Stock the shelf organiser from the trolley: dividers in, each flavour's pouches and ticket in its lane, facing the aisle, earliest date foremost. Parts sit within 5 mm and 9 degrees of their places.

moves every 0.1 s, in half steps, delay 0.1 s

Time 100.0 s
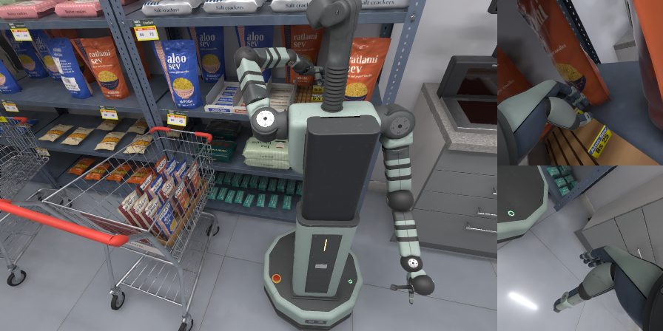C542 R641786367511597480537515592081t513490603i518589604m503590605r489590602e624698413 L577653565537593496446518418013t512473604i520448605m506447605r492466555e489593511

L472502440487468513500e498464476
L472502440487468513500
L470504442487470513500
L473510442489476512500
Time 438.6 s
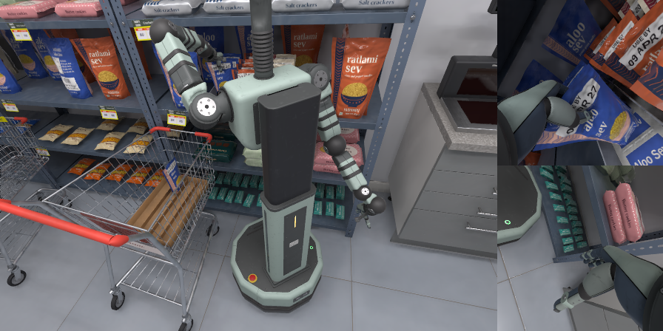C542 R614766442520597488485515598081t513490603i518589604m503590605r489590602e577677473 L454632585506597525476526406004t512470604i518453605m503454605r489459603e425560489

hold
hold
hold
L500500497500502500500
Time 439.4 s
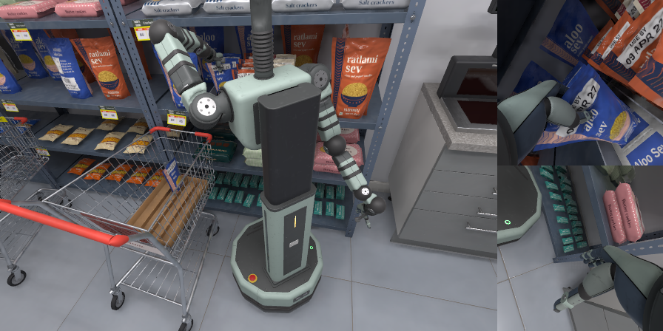C542 R614766442520597488485515598081t513490603i518589604m503590605r489590602e577677473 L454633585508596525472526408004t512470604i518453605m503454605r489459603e423562490

L493512498500514500500
L496514498500514500500
L499518498500512500500
L499518498500508500500
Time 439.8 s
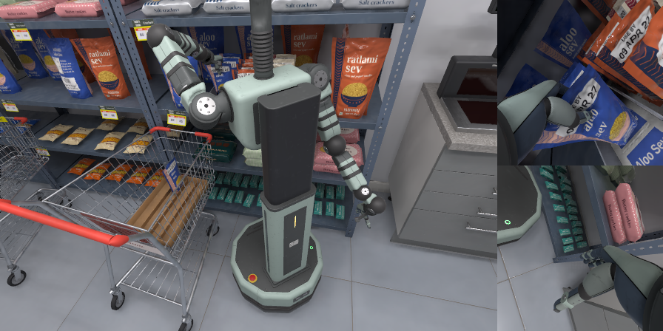C542 R614765442520597488485515598081t513490603i518589604m503590605r489590602e577677473 L453636585510596524463526411004t512470604i518453605m503454605r489459603e421565491

L497516497500504500500
L500514497
L502510499
L504506505
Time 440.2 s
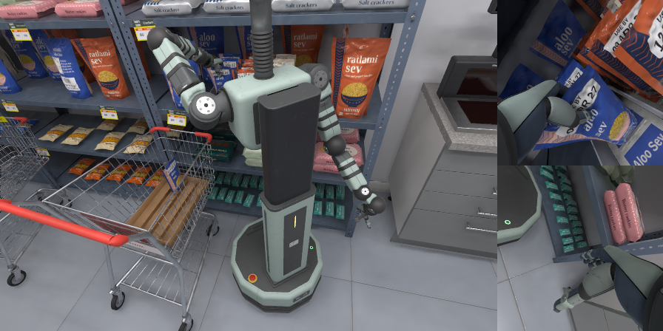C542 R614765442520597488485515598081t513490603i518589604m503590605r489590602e577677473 L453640585511597524461526412004t512470604i518453605m503454605r489459603e420567492

L506504508
L508502509
L507502512
L507500512
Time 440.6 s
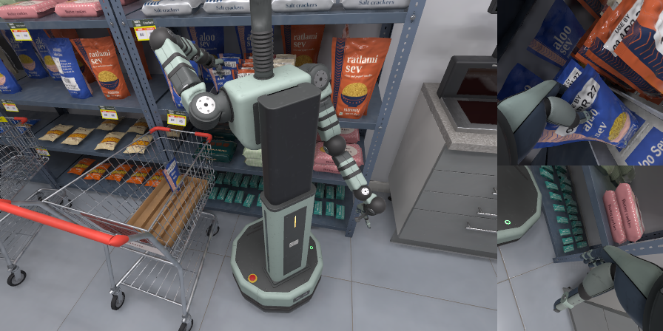C542 R614765442520597488485515598081t513490603i518589604m503590605r489590602e577677473 L454641588511597524461526412004t512470604i518453605m503454605r489459603e422568495

L506500511
L505500506
L504500505
L501498502
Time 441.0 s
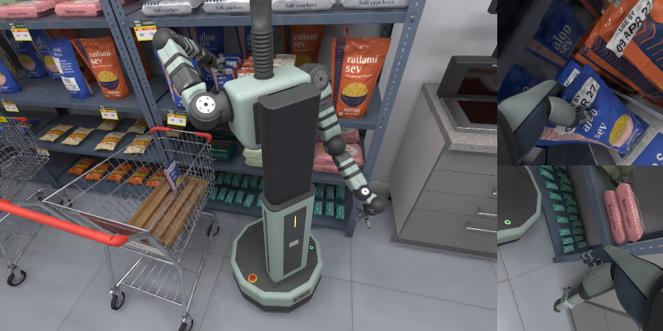C542 R614766442520597488485515598081t513490603i518589604m503590605r489590602e577677473 L455641590511597524461526412004t513470604i517453605m503454605r489459603e423569496

hold
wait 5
Lt500499500i500501500m500499500r500499500
Lt500504500i500495500m500494500r500492500
Lt500509500i500490500m500488500r500482501
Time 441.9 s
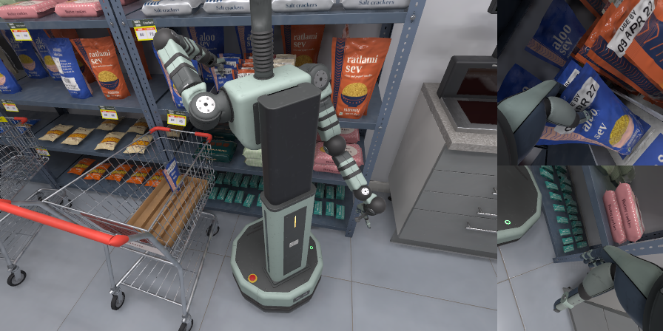C542 R614765442520597488485515598081t513490603i518589604m503590605r489590602e577677473 L455641590511597524461526412006t513470604i518452606m503453605r489457603e423569496

Lt500510500i500489500m500488500r500487500
Lt500510500r501492499
Li500496500r501495499
hold
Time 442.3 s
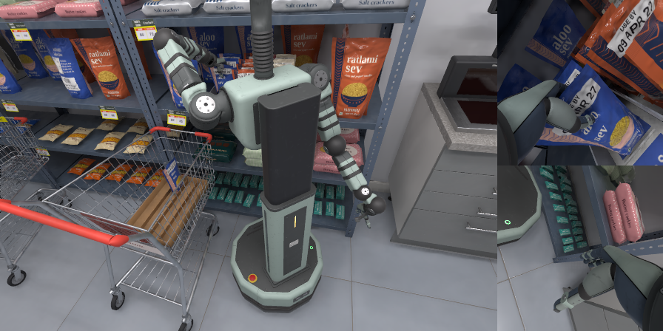C542 R614766442520597488485515598081t513490603i518589604m503590605r489590602e577677473 L455641590511597524461526412027t513481604i518441606m503441605r490443602e423569496

Lt500501501i500501500m500501500r500498500
L500494497502500499500t500504500i500497500m500498500r500497500
L499486496504498499500t500507500i500494500m500494500r500494500
L499472496509494498500t500508500e491490486
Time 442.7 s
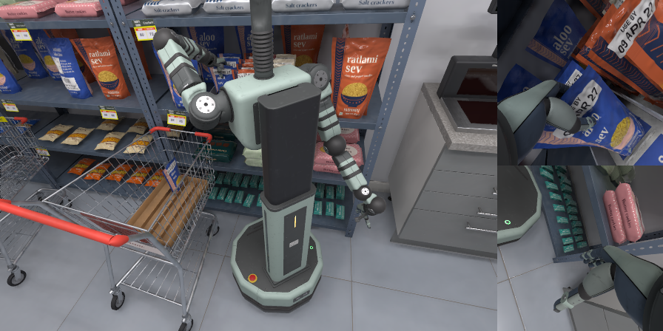C542 R614765442520597488485515598081t513490603i518589604m503590605r489590602e577677473 L455640590511596525462527412033t512484604i518439606m503439605r490439602e423569496

L501458494512490495500t500503500e489484480
L499446493513486494500t500499500e492476475
L498440491515484496500
L496440483510486497500
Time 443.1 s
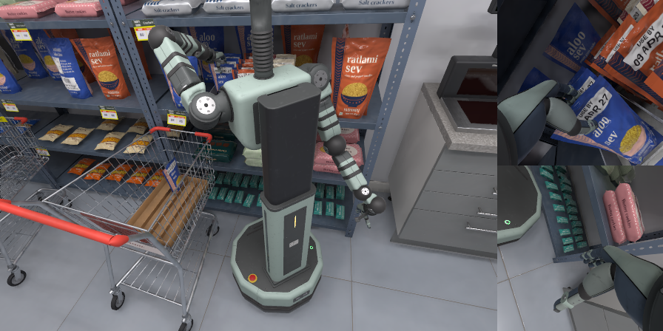C542 R614765442520597488485515598081t513490603i518589604m503590605r489590602e577677472 L455629590511593535471537412039t513487604i518435606m503435605r490435602e421564491

L490444466504488499500
L485452450497492500500
L480458438490496503500
L481470443487498503500
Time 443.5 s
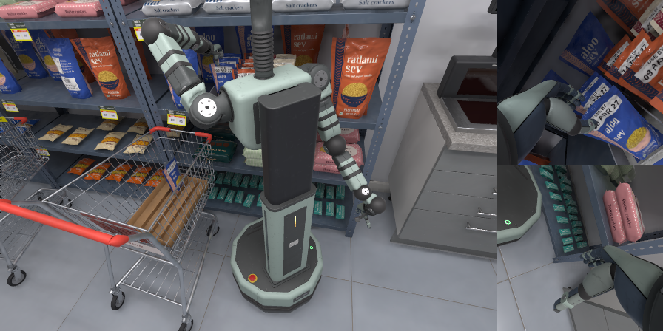C542 R614766442520597488485515598081t513490603i518589604m503590605r489590602e577677472 L452619580509593535477536410039t513486604i518435606m503435605r490435602e420556480

L486480457490500503500
L494490477494500502500
hold
L499500498
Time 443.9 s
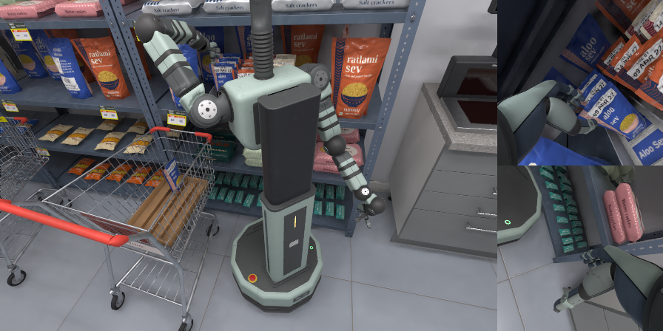C542 R614766442520597488485515598081t513490603i518589604m503590605r489590602e577677472 L451616574507595530477531408039t513486604i518435606m503435605r490435602e420553475

hold
hold
hold
hold
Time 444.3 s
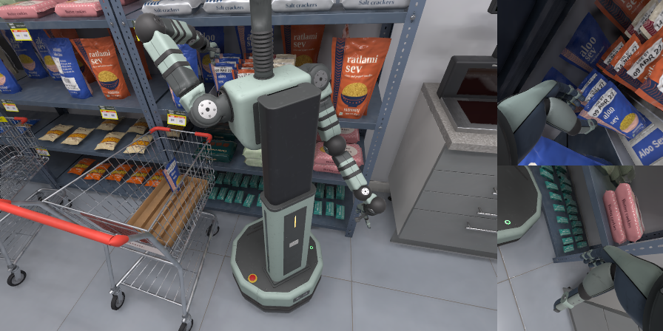C542 R614765442520597488485515598081t513490603i518589604m503590605r489590602e577677473 L450616575507595530477531408039t513486604i518435606m503435605r490435602e420553475

hold
hold
L495506494500496500500
L487516490500494500500
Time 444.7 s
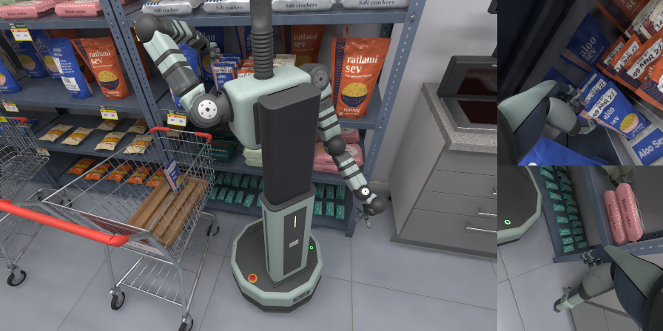C542 R614765442520597488485515598081t513490603i518589604m503590605r489590602e577677472 L450617574507595530478531408039t513486604i518435606m503435605r490435602e420553475

L476530484499488498500
L464542478497482500500
L453556471497478500500
L444568466497474500500
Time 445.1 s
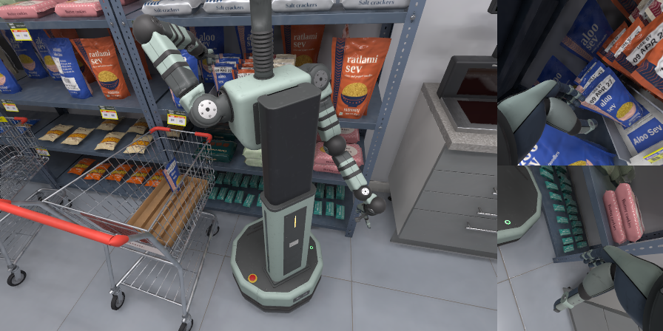C542 R614766442520597488485515598081t513490603i518589604m503590605r489590602e577677472 L443626570504596529489529405039t513486604i518435606m503435605r490435602e417554474

L438576463497470500500
L434580461497468500500e475524505
L437578461497468500500e475526510
L437578461497468500500
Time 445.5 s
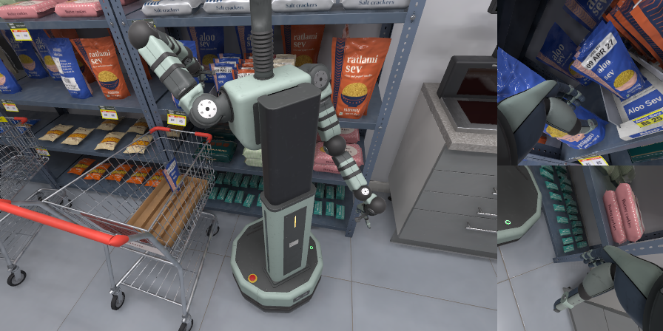C542 R614766442520597488485515598081t513490603i518589604m503590605r489590602e577677473 L429643562498596527511527404039t513486604i518435606m503435605r490435602e412558475

L438578463497466500500
L438580463497466497500
L438578463497468497500
L435580463496466498500
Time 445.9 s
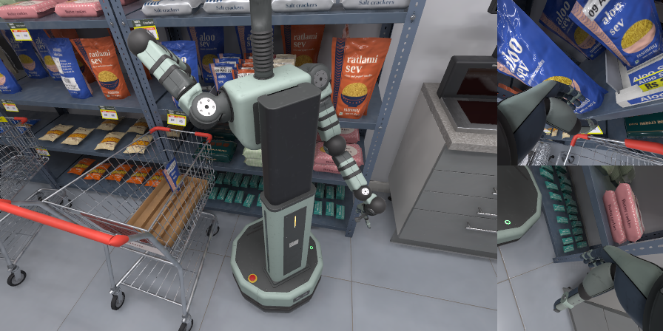C542 R614765442520597488485515598081t513490603i518589604m503590605r489590602e577677472 L416660553493597524535524410039t513486604i518435606m503435605r490435602e408565479

L435578463496466498500
L434578464497466497500
L434578467499466498500
L434578467497464497500e478562521
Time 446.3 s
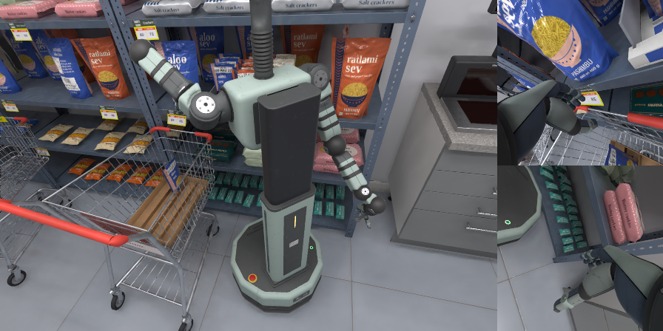C542 R614765442520597488485515598081t513490603i518589604m503590605r489590602e577677472 L403675546490598519555522419039t513486604i518435606m503435605r490435602e405573483

L434578467497464497500
L432578465497464497500
L431576466497464497500
L431576466499464496500
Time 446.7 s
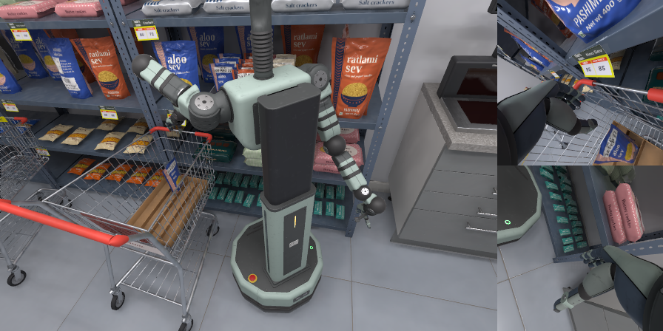C542 R614765442520597488485515598081t513490603i518589604m503590605r489590602e577677473 L387694538488598513577518438039t513486604i518435606m503435605r490435602e400590488

L434576467499464496500
L436576467499464496500
L446572472499470496500
L457568479499476498500
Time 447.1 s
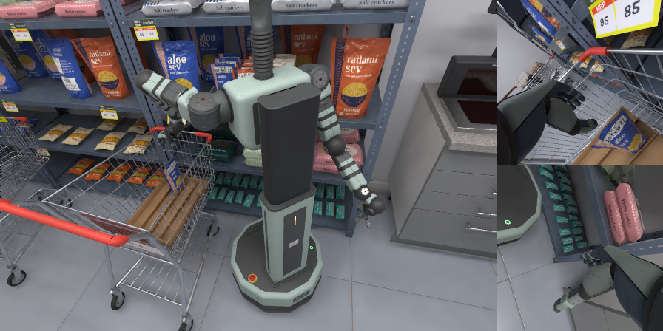C542 R614765442520597488485515598081t513490603i518589604m503590605r489590602e577677473 L374709531488599510589515458039t513486604i518435606m503435605r490435602e398601489

L470560486500484500500
L482550491500490500500
L493532495
L500520497502498499500
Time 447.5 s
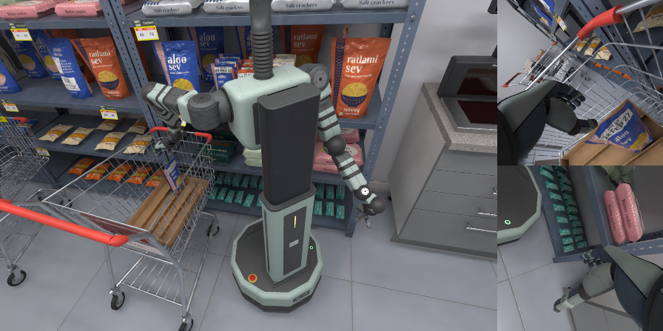C542 R614765442520597488485515598081t513490603i518589604m503590605r489590602e577677473 L368722528487599508593515467039t513486604i518435606m503435605r490435602e399614491

hold
L502500499500500500500
L500498500
hold
L502500499
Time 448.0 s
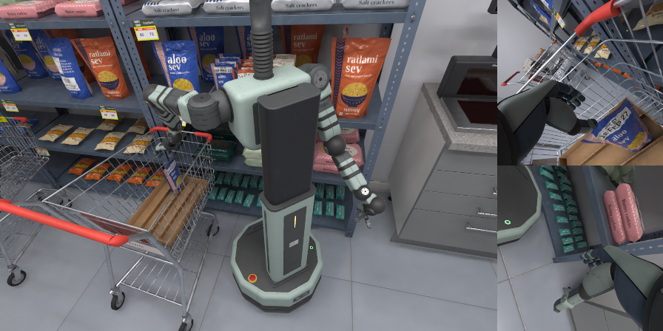C542 R614765442520597488485515598081t513490603i518589604m503590605r489590602e577677473 L368723528488599508594514468039t513486604i518435606m503435605r490435602e399616491

L500508497
L500520497
L501536494
L499548496500500500500
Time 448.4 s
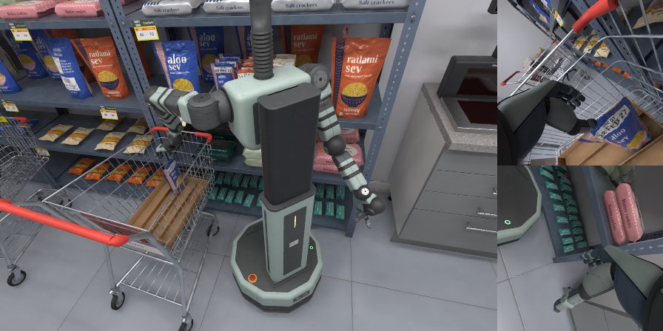C542 R614765442520597488485515598081t513490603i518589604m503590605r489590602e577677473 L368728528488599508594514468039t513486604i518435606m503435605r490435602e400620491

L499556496
L500556497
L503554497
L503550500
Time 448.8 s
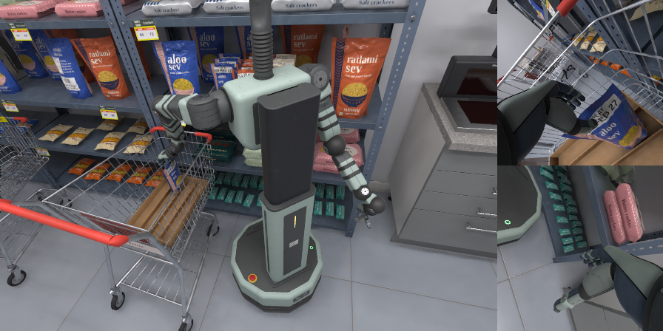C542 R614765442520597488485515598081t513490603i518589604m503590605r489590602e577677473 L368740527488599507594514468039t513486604i518435606m503435605r490435602e404631492

L502548499500500500500
L502546499
L502536499
L503520500
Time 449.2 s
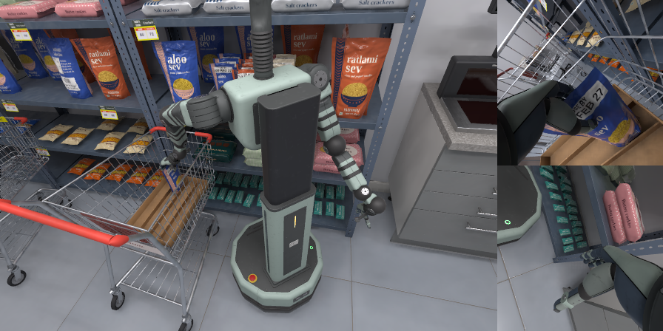C542 R614765442520597488485515598081t513490603i518589604m503590605r489590602e577677473 L368749527488599507594514468039t513486604i518435606m503435605r490435602e409642491

L502508499
hold
hold
Lt500498500i500502500m500502500r500502500
Lt500495500i500506500m500505500r500505500
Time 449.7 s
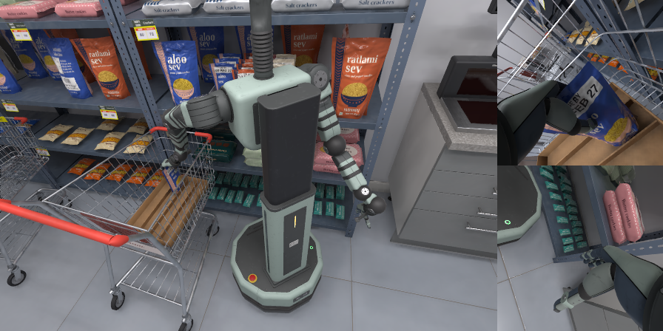C542 R614765442520597488485515598081t513490603i518589604m503590605r489590602e577677473 L368751527487599507593514468038t513486604i518436606m503435605r490435602e410643491

Lt500495500r500505500
Lt500495500i500506500m500505500r500506500
Lt500496500i500506500m500505500r500506500
Lt500496500i500506500m500505500r500506500
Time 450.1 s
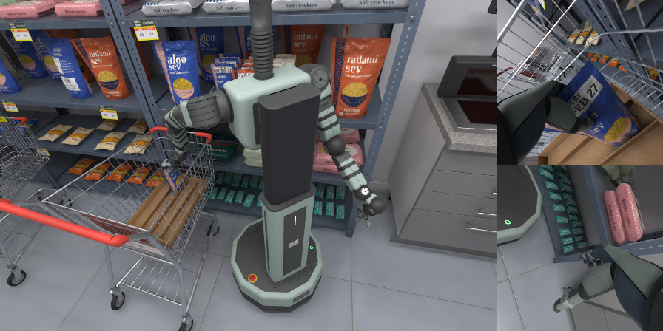C542 R614765442520597488485515598081t513490603i518589604m503590605r489590602e577677473 L368751527487599507593514468027t513481605i518442606m503441605r490442602e410643491

Lt500496500i500506500m500505500r500506500
Lt500495500i500507500m500505500r500506500
Lt500495500i500507500m500505500r500506500
Lt500494500i500507500m500506500r500506500
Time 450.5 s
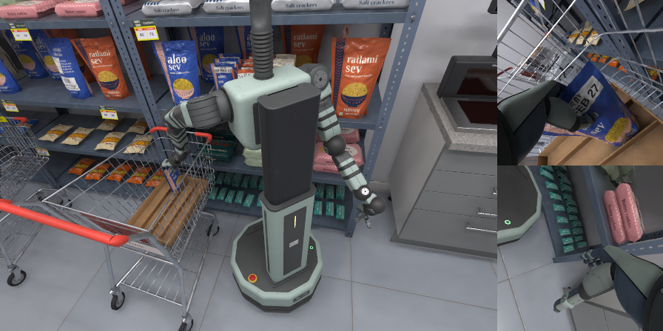C542 R614765442520597488485515598081t513490603i518589604m503590605r489590602e577677473 L368751527487599507593514468018t513478605i518449606m503447606r490449603e410643491

Lt500493500i500505499m500506500
Lt500493500
Lt500492499
Li500506499m500502499r500503499
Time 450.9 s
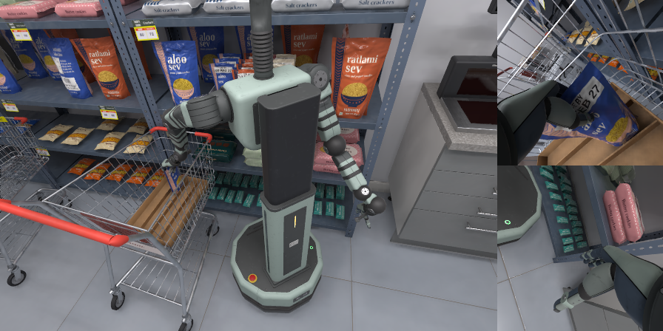C542 R614765442520597488485515598081t513490603i518589604m503590605r489590602e577677473 L368751527487599507593514468010t512474606i518452606m503452606r490452603e410643491

Lt501494498m500503499r500507499
Lr500508499
Li499505498
Lt501495499i499504499
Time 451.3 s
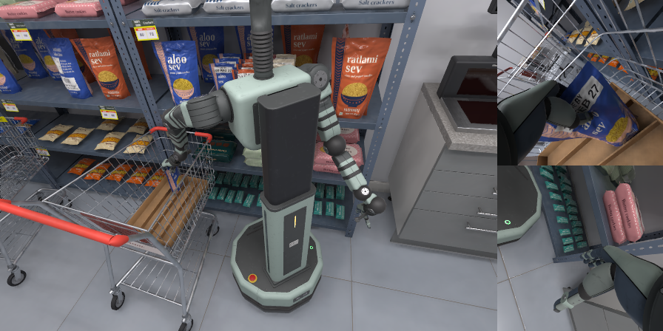C542 R614765442520597488485515598081t513490603i518589604m503590605r489590602e577677473 L368751527487599507593514468006t512473605i518455606m503454605r489458603e410643491

hold
hold
hold
L500500500r500502500
L501500502i500503499
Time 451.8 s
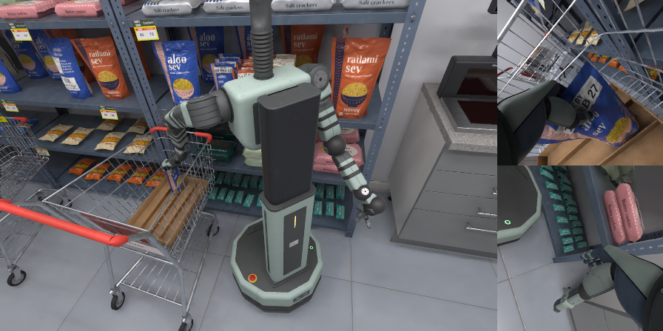C542 R614765442520597488485515598081t513490603i518589604m503590605r489590602e577677473 L368751527487599507593514468004t512472605i517456606m503455605r489459602e410643491

hold
Lt500497499
hold
Li500502499
hold
L499496498
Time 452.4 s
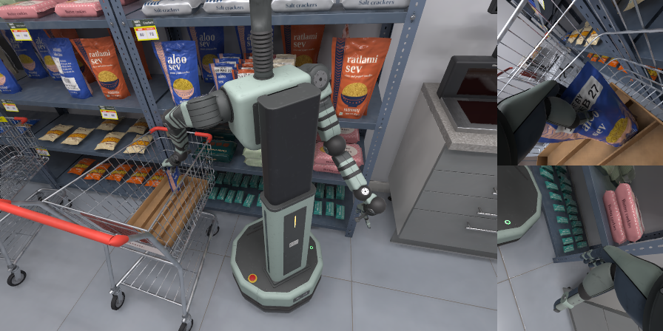C542 R614765442520597488485515598081t513490603i518589604m503590605r489590602e577677473 L368751528487599507593514467004t512472605i518456606m503455605r489460603e410643491

L499490498
L500478500t501496499i500503499m500501500
L500464500t501495499
L499446498
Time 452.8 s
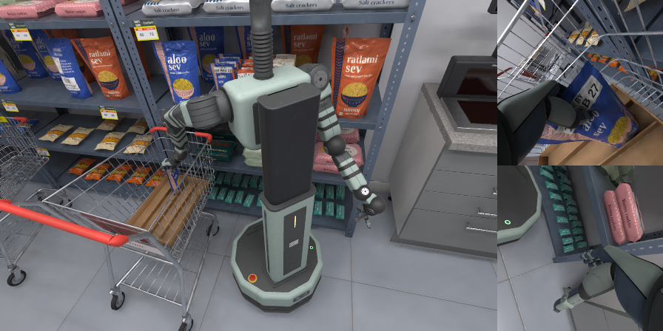C542 R614765442520597488485515598081t513490603i518589604m503590605r489590602e577677473 L368748528488599507594514467004t513472605i518456606m503455605r489460603e408639492

L499426498t500496499
L499414498
L500406497
L500402497t500497499e468412483
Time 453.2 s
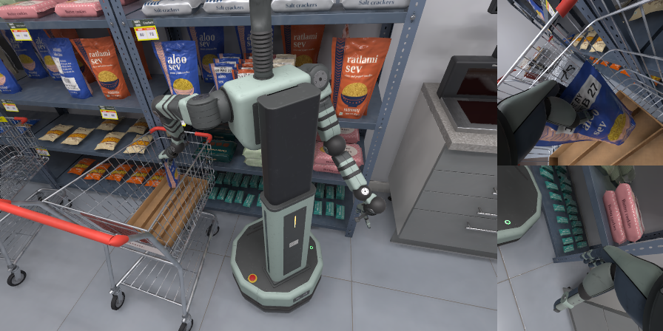C542 R614765442520597488485515598081t513490603i518589604m503590605r489590602e577677473 L368732528488599508594514468003t513471605i518456606m503455605r489460603e401621492

L499400498499500498500e468414474
L497398497497500497500m500499500e478410474
L499396496497500497500t500498500e483412470
L499396498499500496500i499502500
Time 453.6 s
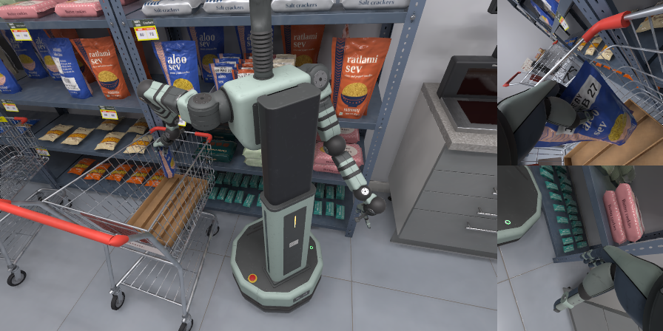C542 R614765442520597488485515598081t513490603i518589604m503590605r489590602e577677473 L368711527489599507594512468004t513471605i518456606m503455605r489460603e396602486

L499406498499500496500
L499424496
L500446497499500498500t500496499i500503499m500501500r501502499
L502470499
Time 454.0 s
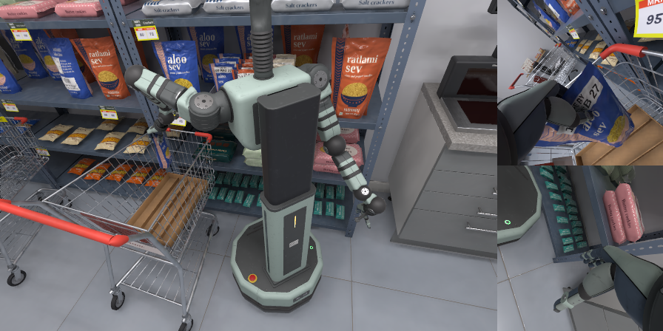C542 R614765442520597488485515598081t513490603i518589604m503590605r489590602e577677473 L368693527492599507594510468005t513472605i517456606m503455605r489460603e394590479

L500486500i500503499
hold
hold
hold
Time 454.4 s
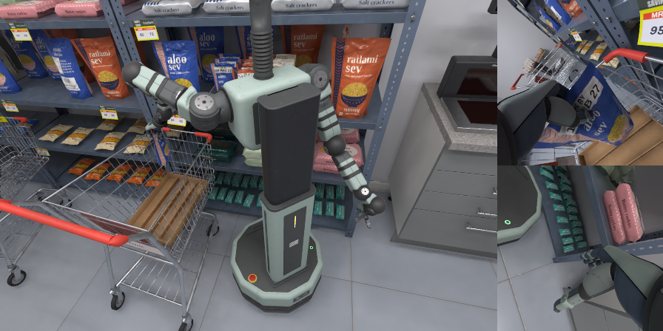C542 R614765442520597488485515598081t513490603i518589604m503590605r489590602e577677473 L368691527492600506594509468004t513472605i518456606m503455605r490461603e394588479

hold
hold
L507492499500502500500
L514482501500506500500
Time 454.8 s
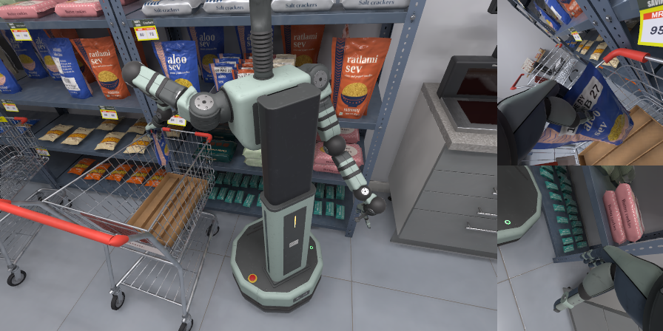C542 R614765442520597488485515598081t513490603i518589604m503590605r489590602e577677473 L368691527492600506594509467004t513472605i518456606m503455605r490461603e394588479

L522468505501512502500
L532458507501516502500
L543444508501522502500
L553432511501526504500
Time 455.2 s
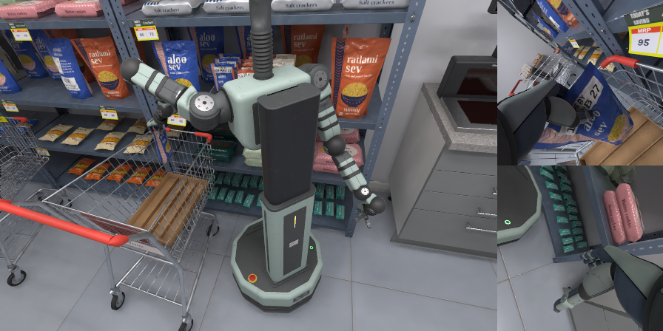C542 R614765442520597488485515598081t513490603i518589604m503590605r489590602e577677473 L373684529493599507590510459004t513472605i518456606m503455605r490461603e395581476

L561420514501530504500
L567416515501532504500
L570414515503534503500e512450459
L571414517503536503500
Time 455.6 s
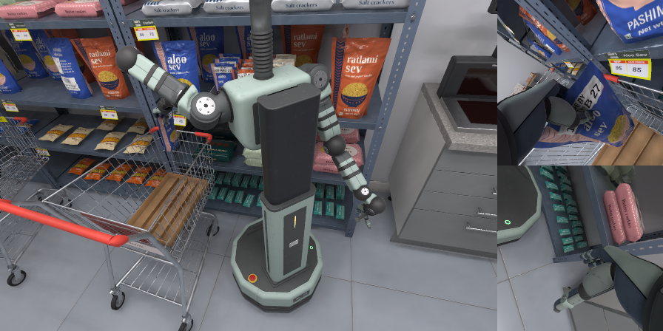C542 R614765442520597488485515598081t513490603i518589604m503590605r489590602e577677473 L386667533492599511578513439004t513472605i518456606m503455605r490461603e399569469

L569416518503536503500
L571418519503538503500
L572420521503538503500
L572424521503538503500
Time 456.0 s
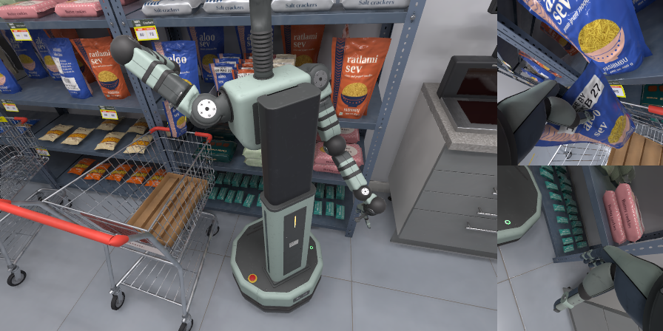C542 R614765442520597488485515598081t513490603i518589604m503590605r489590602e577677472 L401649538493599515558516420004t513472605i518456606m503455605r490461603e403561460

L572428524504538502500
L571432527504538502500
L570438531503538500500
L569442534504538502500
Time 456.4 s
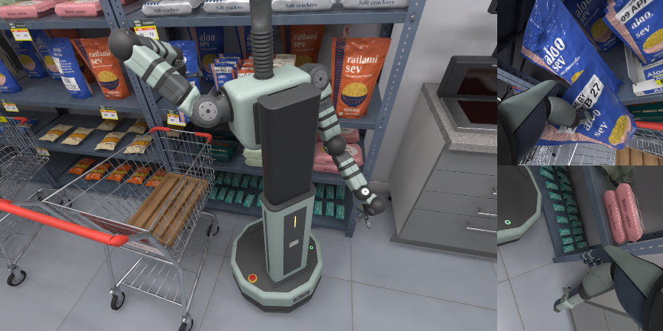C542 R614765442520597488485515598081t513490603i518589604m503590605r489590602e577677472 L417634544496598520533520408004t513472605i518456606m503455605r490461603e406556455

L569448536506538501500e504498502
L570452538506538501500e503502510
L569456539504538499500e507500521
L568462542504538499500
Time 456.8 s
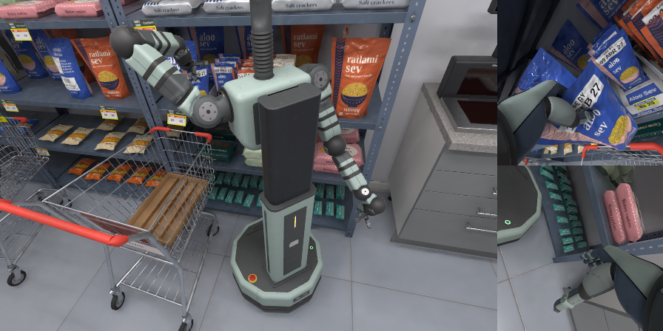C542 R614765442520597488485515598081t513490603i518589604m503590605r489590602e577677473 L431623552501597523506523403004t513472605i518456606m503455605r490461603e408555458

L564476546504534499500
L558490548504528499500
L551506546503522500500
L542520541503518500500
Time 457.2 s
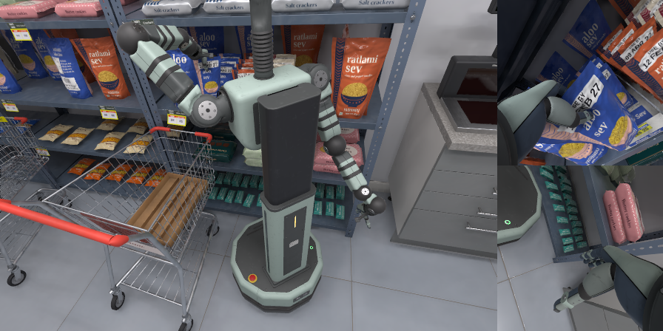C542 R614765442520597488485515598081t513490603i518589604m503590605r489590602e577677473 L444619562507597525483526405004t513472605i518456606m503455605r490461603e411556467

L530532533502512499500
L520540525502506499500
L513540515
L506534508
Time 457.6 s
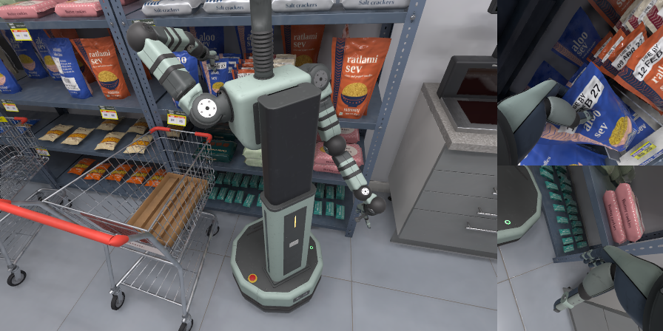C542 R614765442520597488485515598081t513490603i518589604m503590605r489590602e577677473 L450627569509596525476527407004t513472605i518456606m503455605r490461603e412559476

L504524502
L502516499
hold
hold
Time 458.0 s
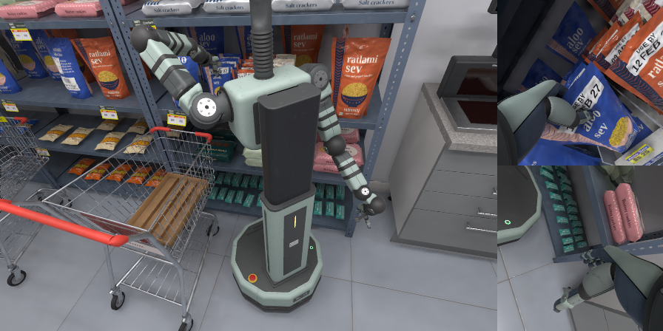C542 R614765442520597488485515598081t513490603i518589604m503590605r489590602e577677473 L451632570509596525476527407004t513472605i518456606m503455605r490461603e412561479

L500498497
hold
hold
hold
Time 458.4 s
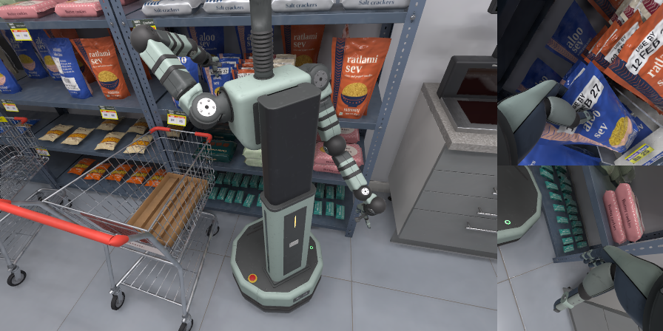C542 R614765442520597488485515598081t513490603i518589604m503590605r489590602e577677473 L451632570509596525476527407004t513472605i518456606m503455605r490461603e412561479

L500498497500502500500
L500498497500504500500
L502500499500506500500
L503502500500506500500
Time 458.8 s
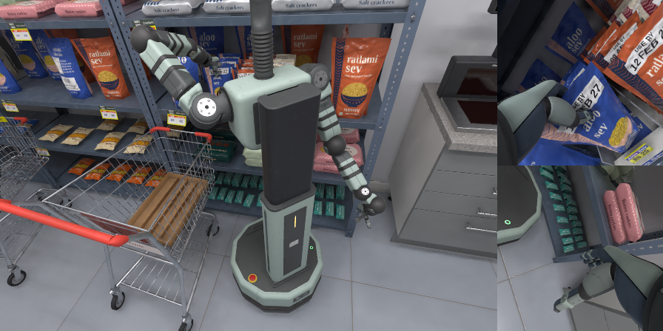C542 R614765442520597488485515598081t513490603i518589604m503590605r489590602e577677473 L451632570510596525475527407004t513472605i518456606m503455605r490461603e412562479

L504502499500508500500
L504504499500512500500
L504506499502514499500
L503508497502512499500
